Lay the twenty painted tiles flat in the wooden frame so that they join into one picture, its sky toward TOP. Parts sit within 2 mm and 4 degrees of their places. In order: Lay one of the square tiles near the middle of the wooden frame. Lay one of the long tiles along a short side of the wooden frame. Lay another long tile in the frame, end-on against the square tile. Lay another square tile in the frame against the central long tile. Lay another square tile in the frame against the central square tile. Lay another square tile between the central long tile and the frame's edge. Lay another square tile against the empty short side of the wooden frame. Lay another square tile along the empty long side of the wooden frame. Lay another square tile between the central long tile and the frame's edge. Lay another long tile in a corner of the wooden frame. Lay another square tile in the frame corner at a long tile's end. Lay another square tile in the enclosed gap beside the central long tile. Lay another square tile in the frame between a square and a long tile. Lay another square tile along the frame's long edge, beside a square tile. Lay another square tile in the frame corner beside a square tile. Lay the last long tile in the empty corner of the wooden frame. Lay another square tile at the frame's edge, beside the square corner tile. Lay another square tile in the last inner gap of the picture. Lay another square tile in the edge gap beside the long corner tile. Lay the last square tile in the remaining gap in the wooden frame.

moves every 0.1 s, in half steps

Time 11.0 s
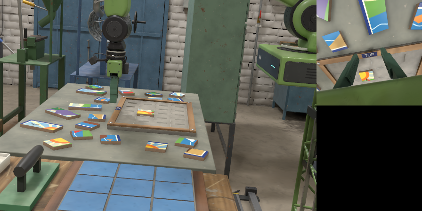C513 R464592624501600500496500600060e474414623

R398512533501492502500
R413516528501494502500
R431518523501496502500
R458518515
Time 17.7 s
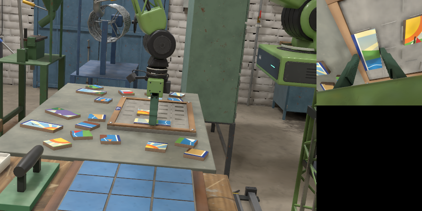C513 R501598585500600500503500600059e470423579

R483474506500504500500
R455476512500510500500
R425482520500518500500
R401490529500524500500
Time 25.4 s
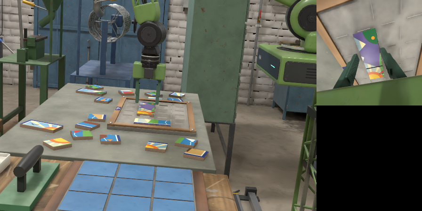C513 R495594636500600500600500496059e474417641

R440468491500496500500
R408480484500494500500
R381490481500490500500
R365496477500488500500
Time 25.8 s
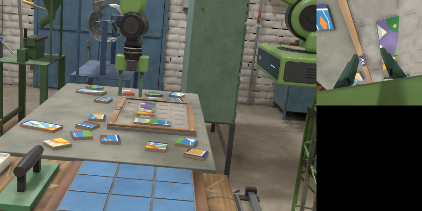C513 R476589633500600500600500501059e477411632

R359500478500490500500
R361500477500490500500
R366500479501490502500
R384502479499490503500
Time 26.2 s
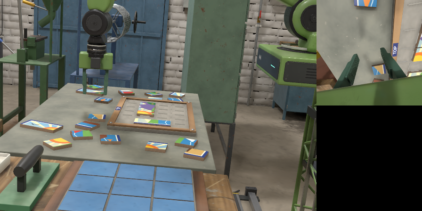C513 R446589627501600500600499509059e474414624

R409502485499492503500
R438500491
R469500495501498502500
R488502497
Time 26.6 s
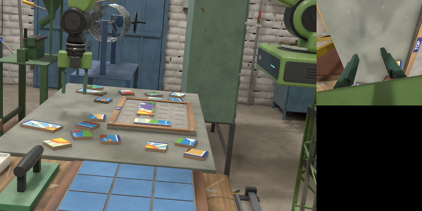C513 R432589625500600500599500513059e471417621

R496502500500500500500
hold
hold
hold
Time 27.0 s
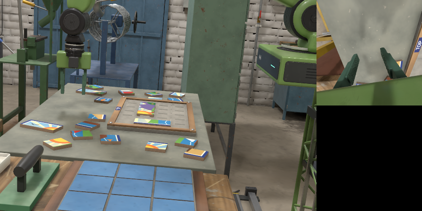C513 R431589625500600500599500513059e471418621

B500502498
B500507491
B500516482
B500525472
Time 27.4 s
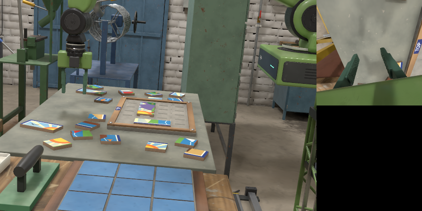C513 R432589628500600500600500509059e471418622

B499533463
B498540455
B496547447
B493553441
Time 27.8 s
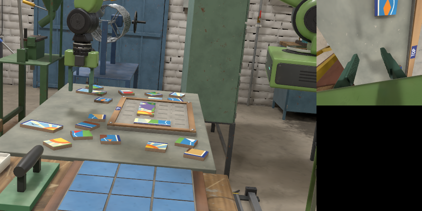C513 R437590638500600500600500495059e475418626

B491558436
B487562431
B483565428
B479566426
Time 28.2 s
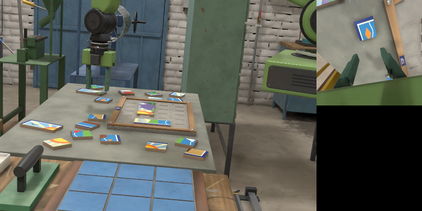C513 R452589650500600500597500474059e485418631

B475565426
B472563427
B470559429
B468553432
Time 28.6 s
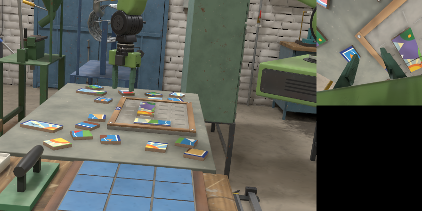C513 R475589657500600500589500454059e503418631

B468547436
B469542442
B471535449
B475528457
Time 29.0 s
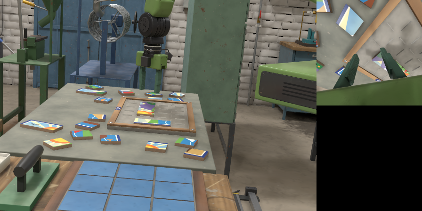C513 R499589659500600500579500439059e522418629

B479522465
B484516474
B490510484
B495503493
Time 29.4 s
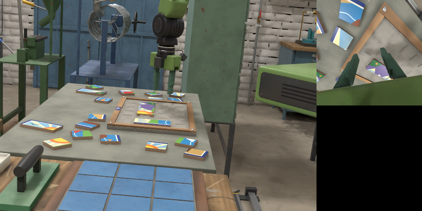C513 R509589659500600500575500434059e533418627

hold
hold
hold
hold
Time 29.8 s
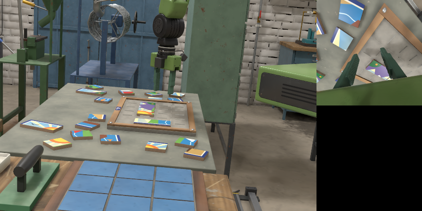C513 R510590660500600500575500434059e533418627

hold
hold
R494500505
R483500515
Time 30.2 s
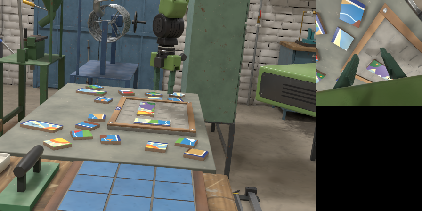C513 R509589660500600500575500434059e533418627

R456502534
R433504554
R409506574
R396508584
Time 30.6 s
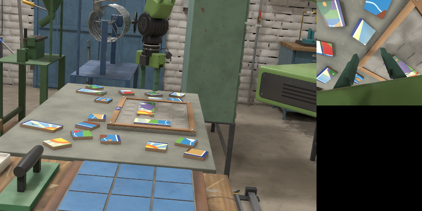C513 R493590673500600500575500434059e528425628

R392510586
R397510586
R401510584
R402512579
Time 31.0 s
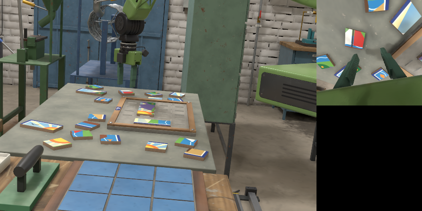C513 R470592691501600499575499434059e519441631

R405512576
R411510573
R418512570
R423514563
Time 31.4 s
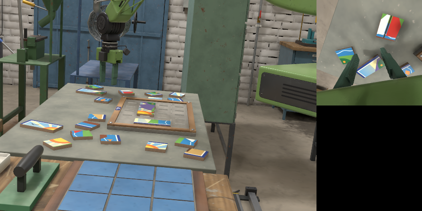C513 R453594705501600500575499434059e512461635

R431514555
R439512549
R454510537
R470510525
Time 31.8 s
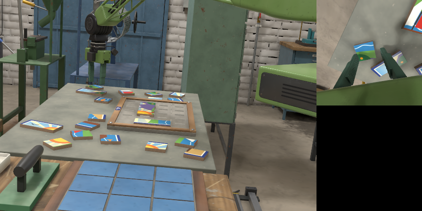C513 R439597715501600500575499434059e508482637

R484506514
hold
R499500503
hold
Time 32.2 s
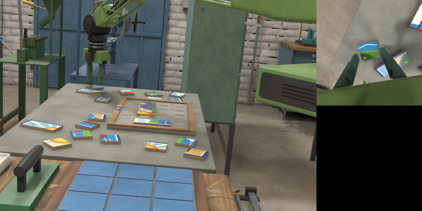C513 R438597716500600500575500434059e507486637

hold
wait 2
R500510500500502500509
R501518502
R501522502500502500500
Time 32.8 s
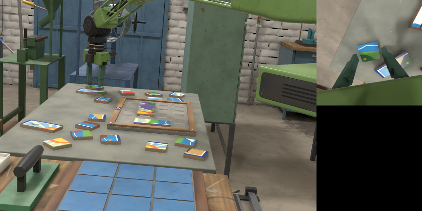C513 R438599717500600500574500433063e507488637

R500518500
R500514500
R500510500
R502506499
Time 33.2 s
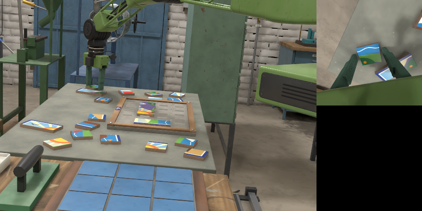C513 R438602717500600500574500433068e507491637

hold
R500500500
hold
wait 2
R500500500500500500475
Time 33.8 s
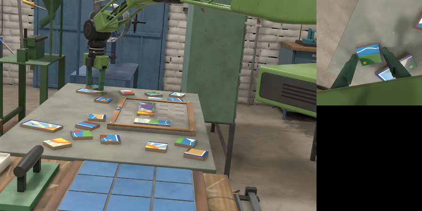C513 R438603717500600500574500433068e507491638

hold
hold
hold
hold
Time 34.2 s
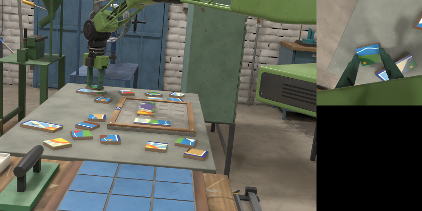C513 R438603717500600500574500433054e507491638

hold
R500494500
R500484500
R501470497
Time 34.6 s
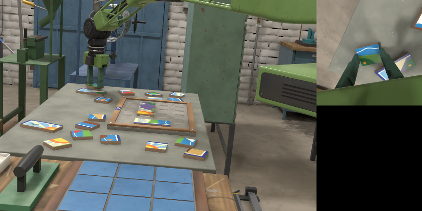C513 R438600717500600500574500433054e507489637

R505458496500502500500
R516456483500506500500
R538462462498514501500
R553472444498520501500
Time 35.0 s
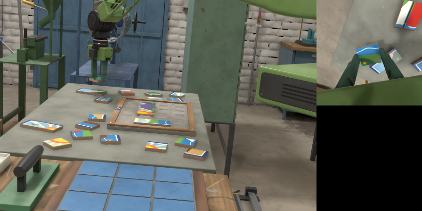C513 R444592711499600500569500427054e509474636

R565486432500522500500
R571496425499524498500
R578498417499528498500
R586498411499530498500
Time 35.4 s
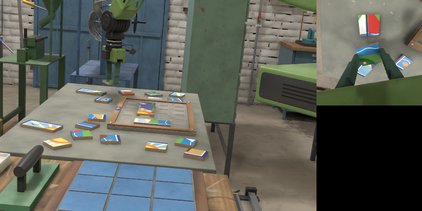C513 R460591694499600501553501415054e514450632

R591498406499530498500
R591500406497532499500
R588500405497532499500
R588500405499532498500
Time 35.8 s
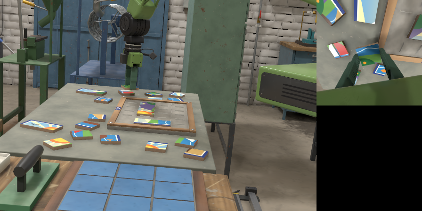C513 R478591677499600500535501406054e520432627

R591500406499532498500
R591500406498530501500
R588504410498530501500
R583508414499530498500
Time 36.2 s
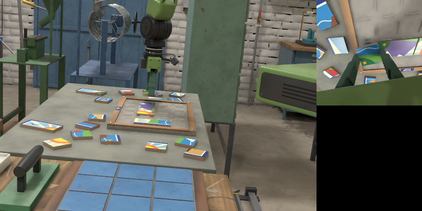C513 R500592654499600501509501400054e525421623

R570512427499526498500
R555512443499520498500
R536510463497512499500
R517508481497506499500
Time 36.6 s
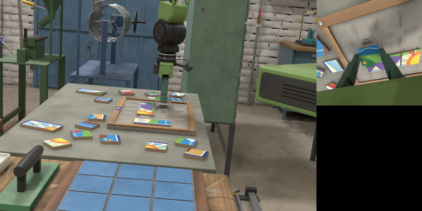C513 R510594644500600500497500400054e527418623

R507506492
hold
hold
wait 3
R498500501
